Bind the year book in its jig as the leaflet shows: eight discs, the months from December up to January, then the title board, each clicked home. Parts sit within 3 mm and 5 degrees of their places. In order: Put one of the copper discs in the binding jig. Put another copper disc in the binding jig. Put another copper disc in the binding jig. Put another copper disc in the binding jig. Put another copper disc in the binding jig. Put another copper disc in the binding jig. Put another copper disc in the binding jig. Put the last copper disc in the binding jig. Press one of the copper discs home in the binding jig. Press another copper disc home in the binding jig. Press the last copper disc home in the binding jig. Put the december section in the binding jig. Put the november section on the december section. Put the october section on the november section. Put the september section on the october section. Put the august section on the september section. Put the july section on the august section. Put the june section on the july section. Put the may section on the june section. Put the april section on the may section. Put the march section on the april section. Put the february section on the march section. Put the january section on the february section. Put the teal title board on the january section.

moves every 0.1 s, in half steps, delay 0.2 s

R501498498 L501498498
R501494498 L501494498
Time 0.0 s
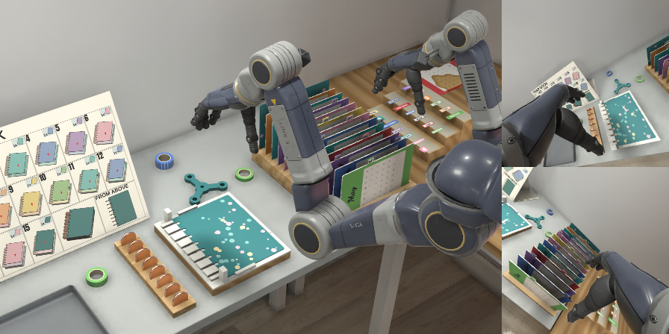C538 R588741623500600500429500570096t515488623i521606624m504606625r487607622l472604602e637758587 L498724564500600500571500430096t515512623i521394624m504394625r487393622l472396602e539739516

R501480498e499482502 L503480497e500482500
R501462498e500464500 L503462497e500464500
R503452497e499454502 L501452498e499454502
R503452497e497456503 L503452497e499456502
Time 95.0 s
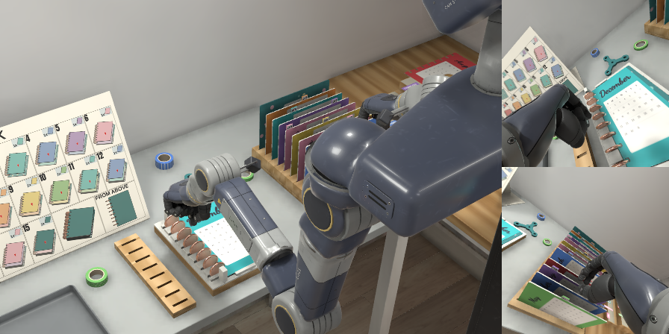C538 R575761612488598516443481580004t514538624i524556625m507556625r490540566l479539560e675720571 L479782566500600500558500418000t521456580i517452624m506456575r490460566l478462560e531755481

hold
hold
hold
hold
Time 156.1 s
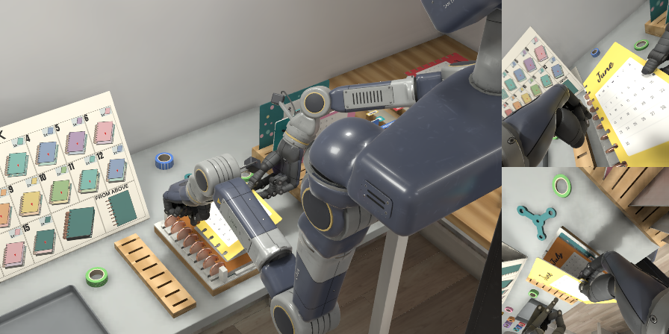C538 R508778587423534445528594519000t514541623i524552625m506553625r490543556l478542551e615715597 L479783566500600500558500418000t521456580i518453624m506456575r490460566l478462560e530755480

R500520497495500496500
R498538499489498494500
R501534498491498495500
R503520500
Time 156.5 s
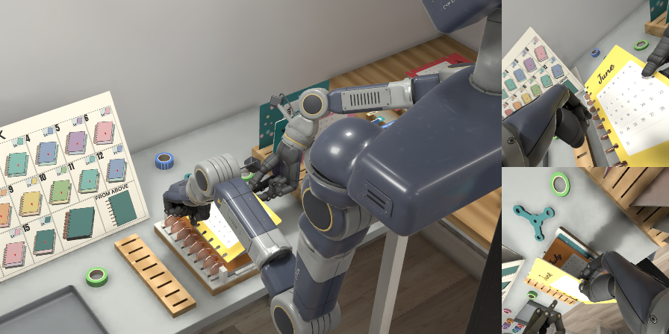C538 R508782587425534444530594516000t514541624i524552625m506553625r490543556l478542551e612718596 L479783566500600500558500418000t521456580i518453624m506456575r490460566l478462560e530755480

R502508501
R500500503
R499498502
R499500502
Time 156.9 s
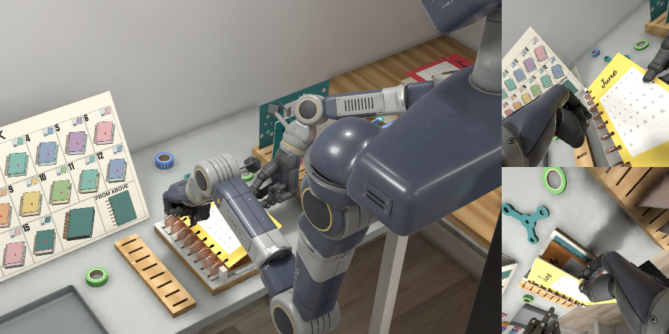C538 R508785588425534443531594515000t514541623i524552625m506553625r490543556l478542551e611719595 L479783566500600500558500418000t521456580i518453624m506456575r490460566l478462560e530755480

R497500503
R499500502 L503500500
R503500497 L509506505
R504504493 L520512511502498501500
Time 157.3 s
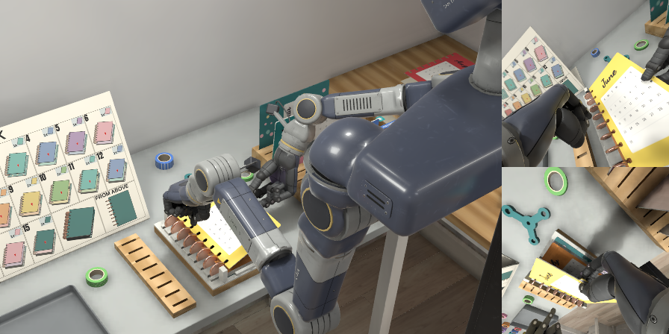C538 R508786589425534443531594515000t514541624i524552625m506553625r490543556l478542551e610719594 L479783566500600500558500418000t521456580i518453624m506456575r490460566l478462560e530755480

R504514493503502497500e492496501 L526516516
R501522496504500495500 L527520517500500500500
R500524500504500495500t502518493m500491496 L523518516
R501522498504500495500 L520514514
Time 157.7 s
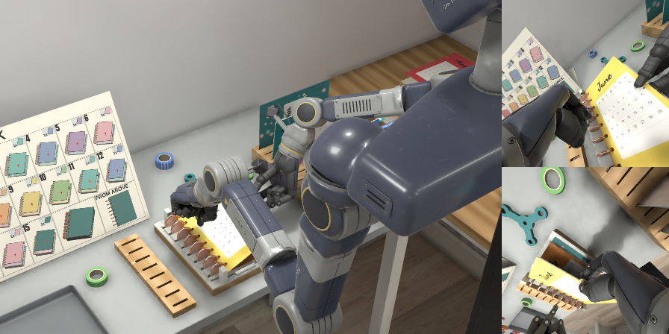C538 R508789588426536444533593516000t514541623i524552625m506553625r490543556l478542551e609719594 L483787570500600500558500419000t521456580i518453624m506456575r490460566l478462560e531755480

R503512497 L512508507
hold
R501500498
R501500498501500498500
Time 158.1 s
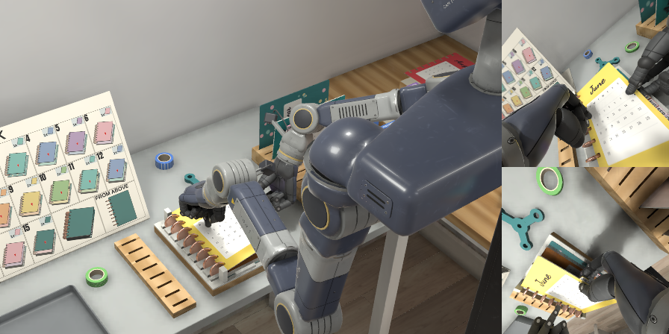C538 R508792588426538444535592517000t514541623i524552625m506553625r490543556l478542551e608720593 L486789572500600500558500419000t521456580i518453624m506456575r490460566l478462560e532755480

hold
hold
Rt502513495i498493497m499493496 L503514500
Rt501504499i499498499m500497499 L504530501
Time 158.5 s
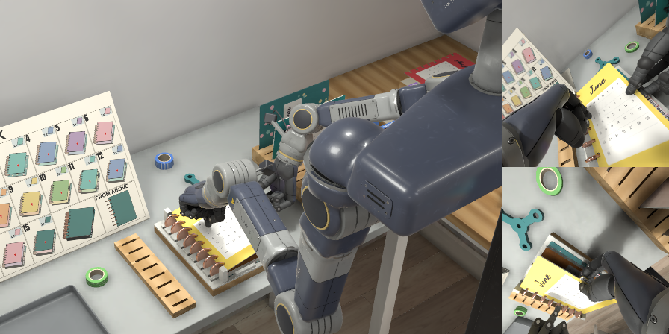C538 R508792588427539444535592518000t514541623i524552625m506554625r490543556l478542551e608719594 L486789572500600500558500419000t521456580i518453624m506456575r490460566l478462560e532755480

Rt500499500i500501500m500501500 L503530500
R501498498t500498500i500502500m500502500 L501518498
R504498501 L503512497i499499500
R512498507 L503508497
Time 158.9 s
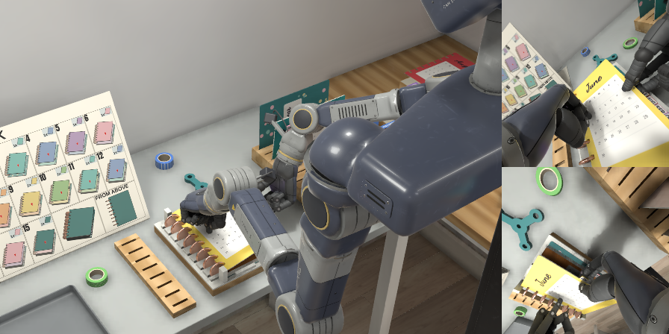C538 R508792588427539444535592518000t514540624i525555626m506556626r490543556l478542551e608719594 L486794572500600500558500419000t521456580i518453624m506456575r490460566l478462560e532756479

R529498518t500501500 L501510496
R541492528502498501500t500501500i500498499m500498499 L501512496
R535460526510484498500i499497499 L501512496
R523426519519468492500i499498499m500501500e500440531 L501512496
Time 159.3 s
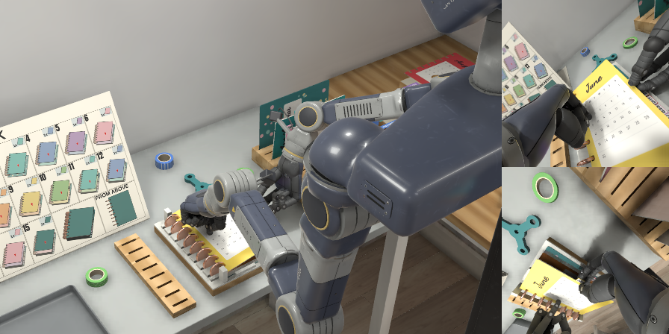C538 R514792592427539444535592518002t514540624i525556626m506556625r490543556l478542551e613720594 L486795572500600501558501419000t521456580i518455624m506456575r490460566l478462560e532756479

R518416512524460489500t500499500i499501500m500501500r500499502l500499501e489426532
R520420511527456489500t501498500r500498506l501498505e486426527 L501502496
R525428510531454487500t501498501r500499504l500498504 L501492496
R532432508534454487500r500497504l501498504 L501476496i499496501
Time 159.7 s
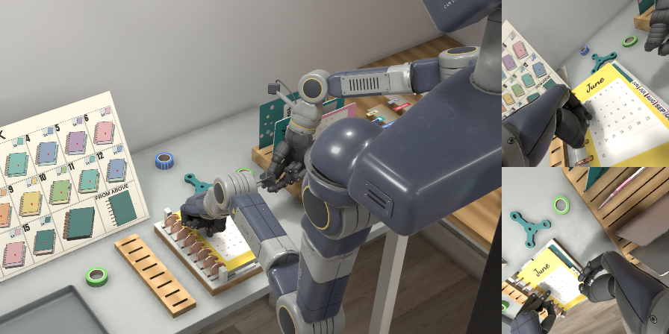C538 R520776596448554434532584544002t514539624i524555625m506557625r490542558l478540553e613705601 L487796572500600501558501419000t521456580i518455624m506456575r490460566l478462560e532756479

R535436505534452487500i500501500r500499505l501498503 L500460497i499497501
R536438506535452485500l501499503 L497454495i500498501
R540446504535454485500r500501503e499432507 L488456490
R549458504536454488500r500500502e511436506 L478462482
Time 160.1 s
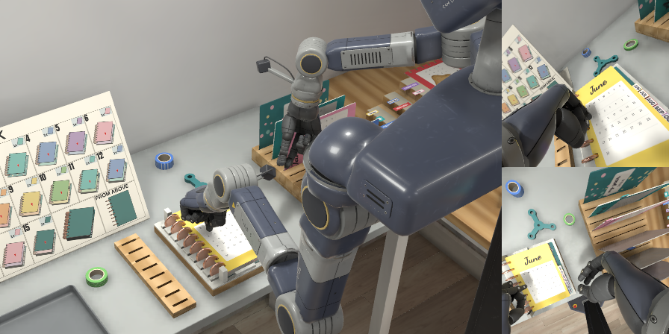C538 R528762598479576439519565574004t515538625i524556625m506557625r490540564l479538558e612690604 L486789572500600500558500419000t521456580i517453624m506456575r490460566l478462560e532756480

R566470505538454498500l500501501e546448507 L469472475
R585480507541456507500e583452506 L463482473
R597492507541458510500l500501501 L480492481
R604500505540458512500
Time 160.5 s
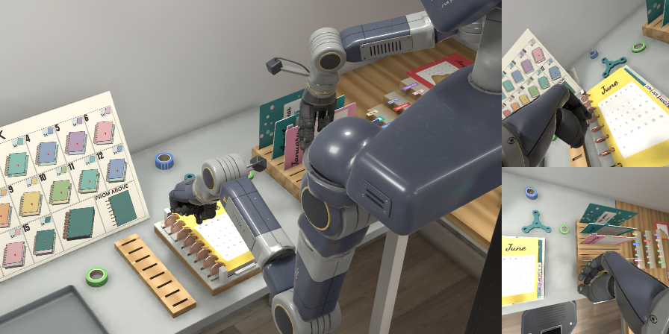C538 R543756601499592461491538592004t515538625i524556625m506557625r490540566l479539559e622677606 L479783567500600500558500419000t521456580i518453624m506456575r490460566l478462560e531755480

R604506505540456512500 L501498498
R603508504541456510500e621484469
R600510504540458512500e623496453
R590514504537462512500e625514442
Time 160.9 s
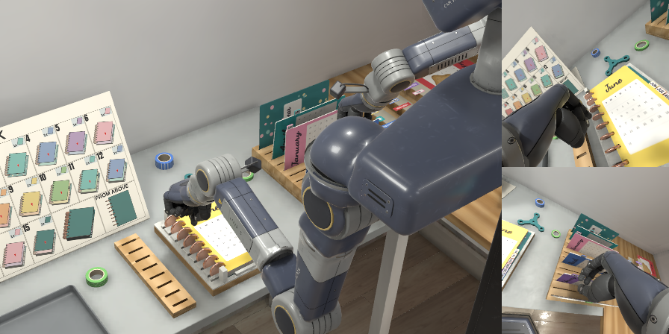C538 R567757603499600492458507591004t515538625i524556625m506557625r490540566l479539559e649672601 L479783566500600500558500419000t521456580i518453624m506456575r490460566l478462560e531755480

R562528504523476506500
R532538508
R511526506
R500508503500500500500
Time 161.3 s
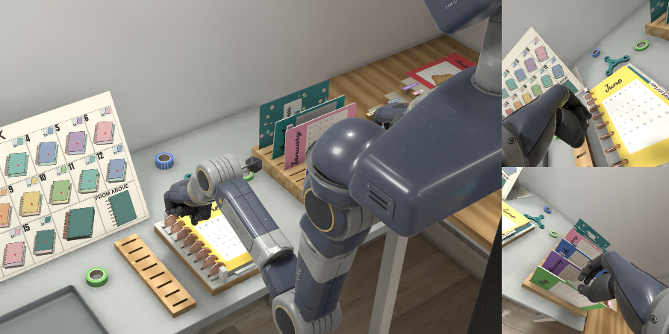C538 R581763605494599509442489581004t515538625i524556625m506557625r490540566l479539559e668677592 L479782566500600500558500419000t521456580i518453624m506456575r490460566l478462560e531755480

hold
hold
hold
hold
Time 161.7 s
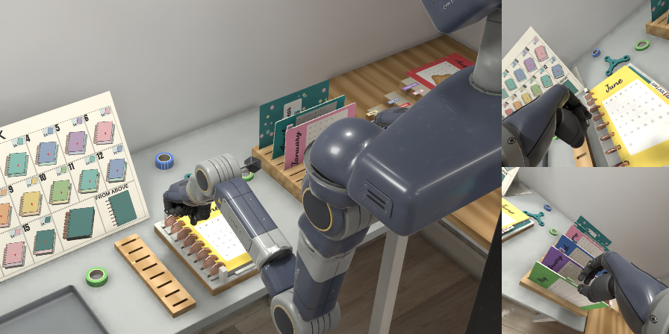C538 R581764606494599509442489581004t515538625i524556625m506557625r490540566l479539559e668678591 L479783566500600500558500419000t521456580i518453624m506456575r490460566l478462560e531755480

R498510499
R497522500
R498524499
R500520497
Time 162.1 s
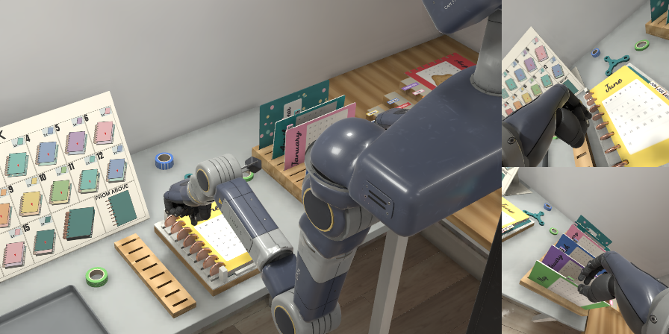C538 R581767606494599509442489581004t515538625i524556625m506557625r490540566l479539559e668681592 L479783566500600500558500419000t521456580i518453624m506456575r490460566l478462560e531755480

R500516497 L500498497
R501514498
R501512498e496502505
R500510497e496502505
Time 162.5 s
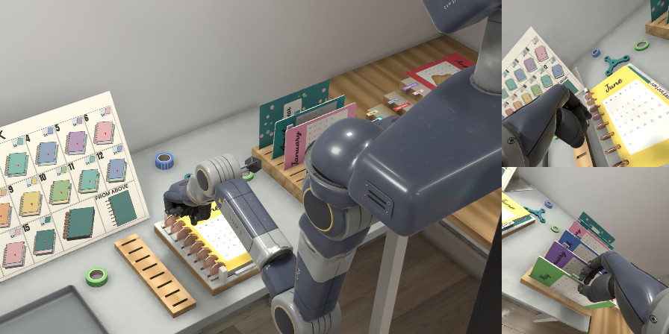C538 R581771606494599509442489581004t515538625i524556625m506557625r490540566l479539559e668685591 L479783566500600500558500419000t521456580i518453624m506456575r490460566l478462560e531755480

Re496506502
hold
hold
Rt500505500i500497501m500496500
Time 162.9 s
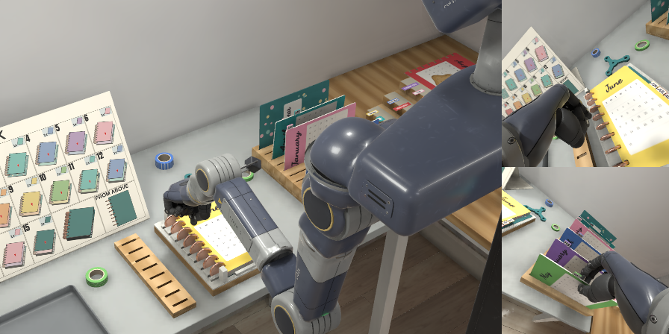C538 R581772606494599509442489581004t515538625i524556625m506557625r490540566l479539559e668686592 L479783566500600500558500419000t521456580i518453624m506456575r490460566l478462560e531755480

Rt500506500i500496501m500495500
Ri500495500m500495500
Rt501505498i499497499m500498499e516524487
Rt501513494i498495497m499495496r500500497l500500498e531550471
Rt502521491i498492496m499492495l501500497e533562462
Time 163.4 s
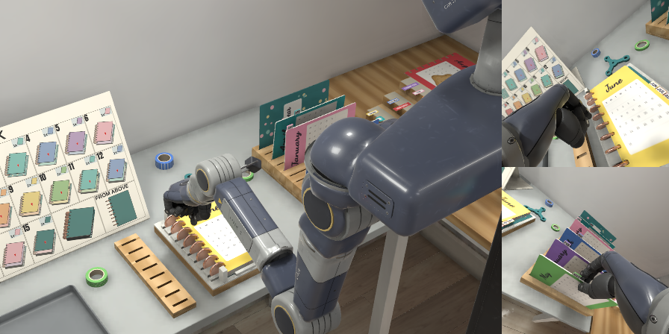C538 R581772606494599509442489581000t515540625i524554626m507554626r490540566l479539559e669688591 L479783566500600500558500419000t521456580i518453624m506456575r490460566l478462560e531755480

Ri498491496m499491495r500500497e528566459
Rr500500497l501501497e524566455
Rr500500497e519564454
Rr500500497l500500498e513560456
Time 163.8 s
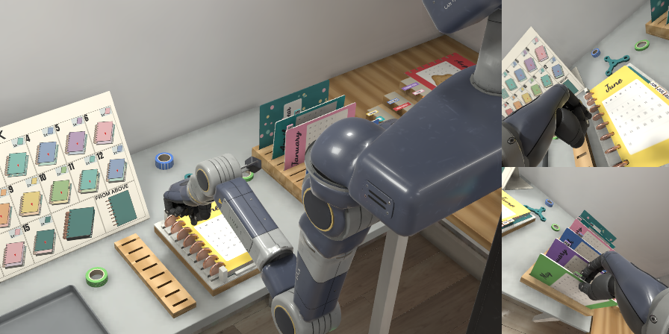C538 R581772606494599508442489581000t515542624i523554625m506554625r490540563l479540556e676702581 L479783566500600500558500419000t521456580i518453624m506456575r490460566l478462560e531755480

R498488499497500497500r500500497l500500498e504528483
R497472500494500495500
R497458503491500492500r500501497l500501498
R496446502488500490500
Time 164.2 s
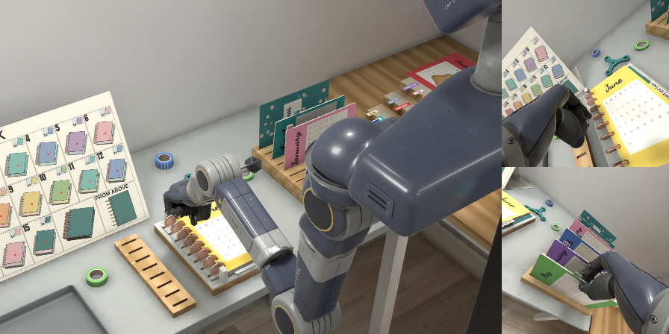C538 R581770606495600506442492581000t515542624i523554625m506554625r490540559l479540553e677708577 L479783566500600500558500419000t521456580i518453624m506456575r490460566l478462560e531755480

R495422496
R494400492497500497500r500501499l500501499e496432527
R493390489e497430523
R490390490e492434519
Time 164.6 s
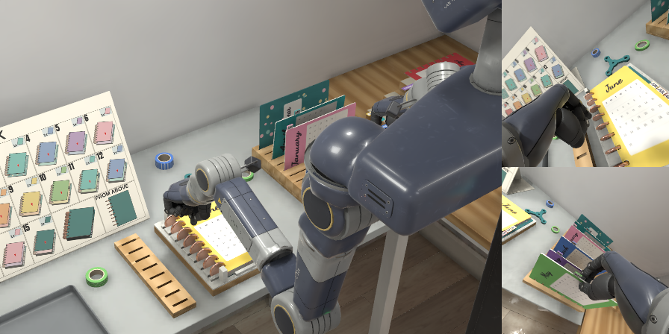C538 R580753606500600500442500581000t515542624i523554625m506554625r490541557l478541552e675695584 L479783567500600500558500419000t521456580i518453624m506456575r490460566l478462560e531755480

R480402489496506499500r500501499e473436530
R467418486490512497500e446442544 Le497502503
R446450484481524492500e411460562
R429482483473536489500e378470568
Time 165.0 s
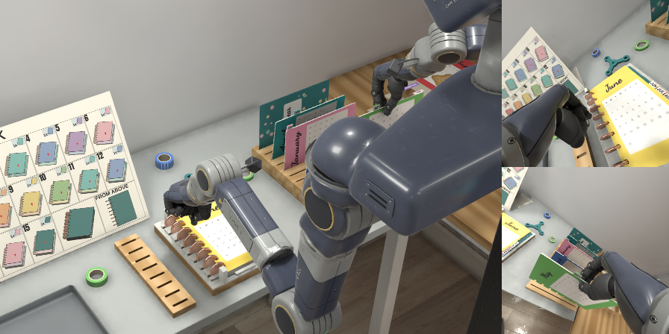C538 R576731604501600497446503584000t515542624i523554625m506554625r490542556l478542551e669681591 L479783566500600500558500419000t521456580i518453624m506456575r490460566l478462560e531755480

R418500480472540487500e362482558
R420506478470542486500e368494542
R422514478469542490500e383508526
R424522479468540495500e401518514
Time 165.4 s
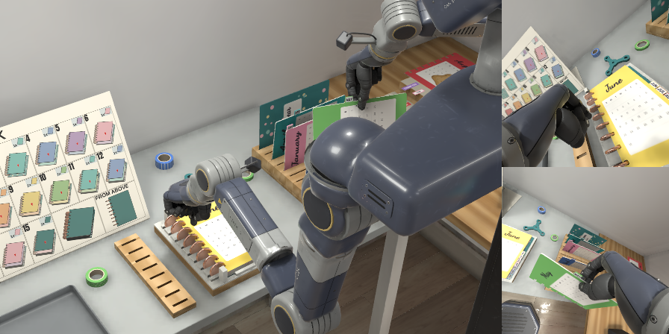C538 R559730600506596473474527593000t515542624i523554625m506554625r490542556l478542551e641676604 L478783567500600500558500419000t521456580i518453624m506456575r490460566l478462560e531755480

R427532482467540499500
R429540483467542502500
R431546483469542503500
R431550483469540506500
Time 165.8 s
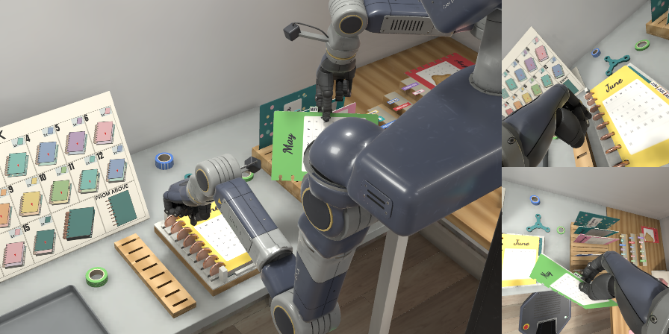C538 R541737595495586449504551586000t515542624i523554625m506554625r490542556l478542551e622683606 L479783566500600500558500419000t521456580i518453624m506456575r490460566l478462560e531755480

R436554484468540508500
R440558485468542508500e465552487
R449560487470542512500e483554486
R456564487473542517500e503564484
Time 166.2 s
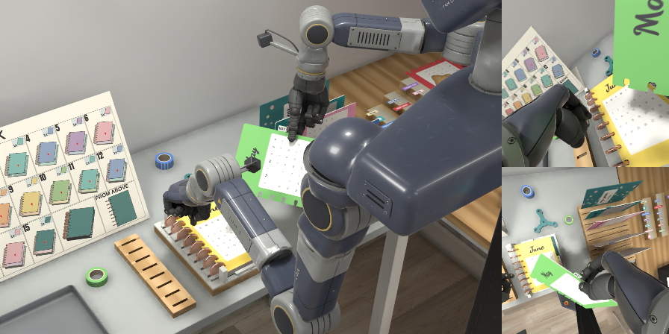C538 R526748591473570435526571566000t515542624i523554625m506554625r490542556l478542551e612695604 L479783566500600500558500419000t521456580i518453624m506456575r490460566l478462560e531755480

R460566488475542521500e512570482
R465568489475542521500
R468570489475542521500
R469570490476540519500
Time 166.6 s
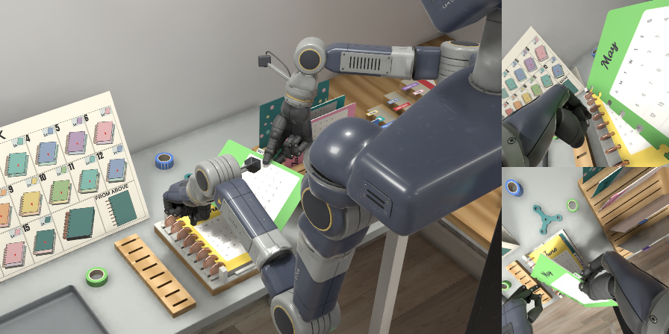C538 R515763589443551435532586539000t515542624i523554625m506554625r490542556l478542551e613710599 L479783566500600500558500419000t521456580i518453624m506456575r490460566l478462560e531755480

R478562489485528516500
R488552493491516511500e506536477
R497530495498508506500
hold
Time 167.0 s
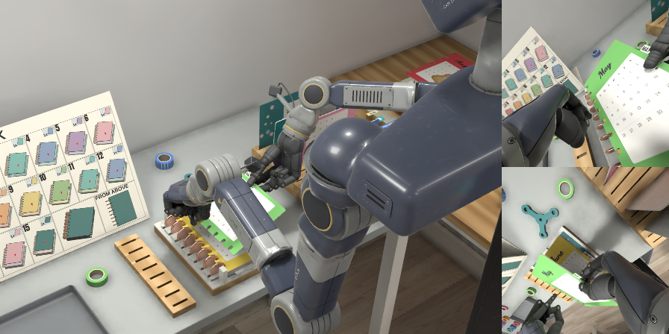C538 R509777587425535444528594520000t515542624i523554625m506554625r490542556l478542551e616723593 L479783566500600500558500419000t521456580i518453624m506456575r490460566l478462560e531755480

hold
R501498498500500500500
hold
R501500498
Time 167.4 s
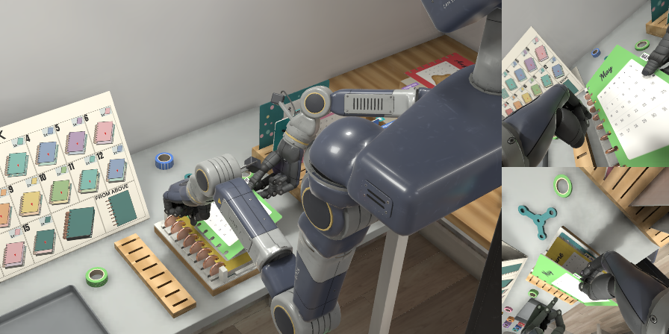C538 R508778587424534445528594520000t515542624i523554625m506554625r490542556l478542551e616724592 L479783566500600500558500419000t521456580i518453624m506456575r490460566l478462560e531755480

R498514499500498500500
R496530499
R497528500500498500500
R502518501
R502508501
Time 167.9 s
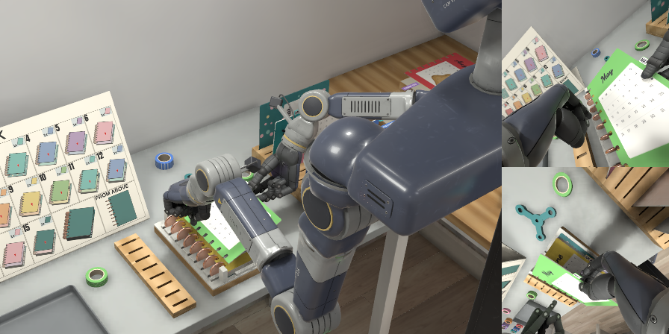C538 R508782587424534444528594520000t515542624i523554625m506554625r490542556l478542551e614726591 L479783566500600500558500419000t521456580i518453624m506456575r490460566l478462560e531755480

R500502503
R499500502
R499500502
R499500504
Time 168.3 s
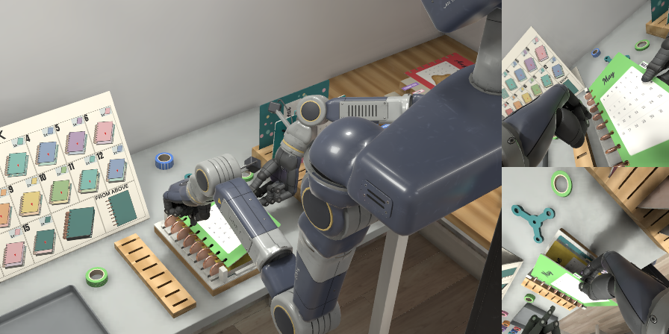C538 R508784588424534444527594521000t515542624i523554625m506554625r490542556l478542551e613726590 L479783566500600500558500419000t521456580i518453624m506456575r490460566l478462560e531755480

L503500500
R503500497 L509504505
R504504493 L518512510
R504514493501500498500 L524518515
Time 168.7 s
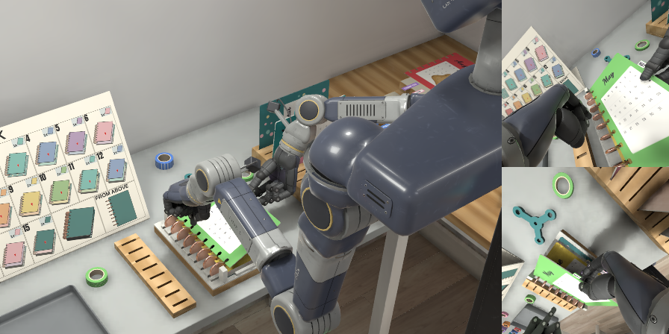C538 R507785589425534444528594521000t515542624i523554625m506554625r490542556l478542551e613726590 L479783567500600500558500419000t521456580i518453624m506456575r490460566l478462560e531755480

R503522497503500497500 L527518517
R501526498504500495500 L524518515
R501526498505500494500 L521516512
R503516500t501518492m499490494r499501500 L512508507
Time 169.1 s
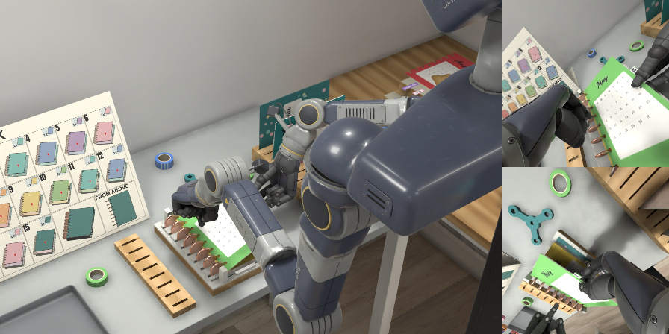C538 R508789588425536445529593522000t515542624i523554625m506554625r490542556l478542551e612727589 L484787570500600500558500419000t521456580i518453624m506456575r490460566l478462560e532755480

hold
hold
L501498498
Rt501515494i499493497m500492496 L501500498
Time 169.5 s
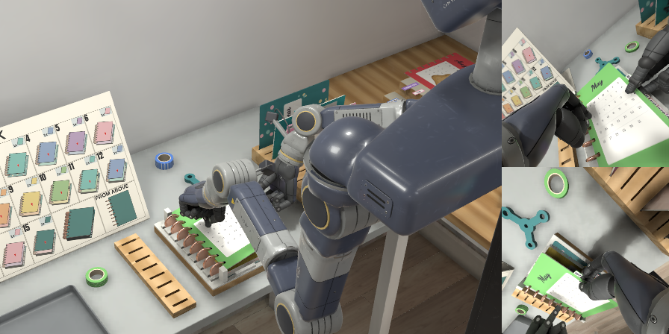C538 R508792588426539445531592523000t514542624i523554625m505554625r490543556l478542551e611727589 L486789572500600500558500419000t521456580i518453624m506456575r490460566l478462560e532755480

Rt501506498i500497499m500497499 L503512500
Rt500499500i500501500m500501500 L504526501
Rt500498500i499502500m500502500 L504526501
R501498498 L503520500
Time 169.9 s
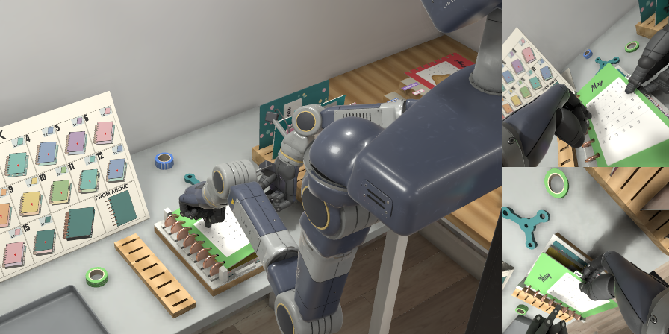C538 R508792588426539445531592523000t515542624i524555626m505554625r490543556l478542551e611727589 L486791572500600500558500419000t521456580i518453624m506456575r490460566l478462560e532755480

R504498501 L501512498
R510498503e505496507 L501508496i499499500
R520498511m500498499e514496509 L501510496
R525492517500498500500i500498499 L501512496i499497501
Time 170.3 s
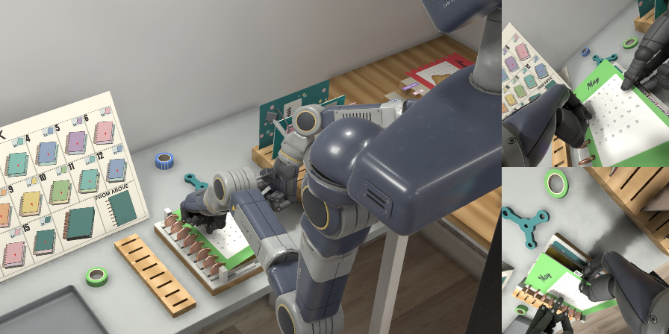C538 R508792589426539445531592523003t514540624i523558626m505558626r490543556l478542551e612727589 L486794572500600501558501419000t521456580i518454624m506456575r490460566l478462560e532756479

R522462518505486494500m500497498 L502514494i500499500
R517430517513472487500t500499500r500499501l500500501 L501512496498500499500i499498501
R516418518518464484500t500498500m500499500r500499502l501498503 L501508496i500501500
R516420521521460484500i501500500m501501501r500498506l500499503e471428533 Li500500501
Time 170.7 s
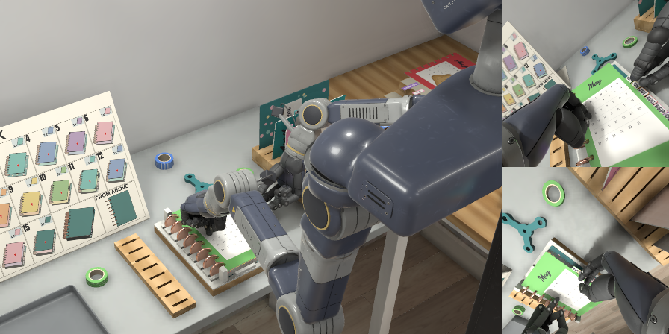C538 R513786592431543441532590529001t514540624i523556625m505556624r490543556l478542551e613722593 L486795572500600501558501419000t521456580i517453624m506456575r490460566l478462560e532756479

R517428530525456485500t501498500r500499504l501498505e469426529 L504494495i499498501
R519434536533454485500e471430523 L502480494i499497501
R522436539535452485500r500500502l500500503e473434517 L498464496i500499501
R522438539535452485500l500500502e477436512 L495454496
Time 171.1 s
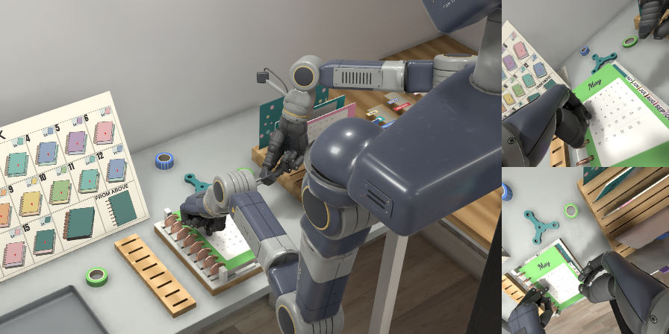C538 R518770598458562433530579554003t515538624i524556625m506556625r490541561l478540556e608706600 L487795572500600500558500419000t521456580i517452624m506456575r490460566l478462560e532756479

R521446540537452486500r500500502e482442509 L488458490
R523456547536452488500r500500502l501500501e489452507 L478464482
R528470564538456498500r500500502l501500501e517462511 L471472476
R534480579541458507500r500500502 L466482472
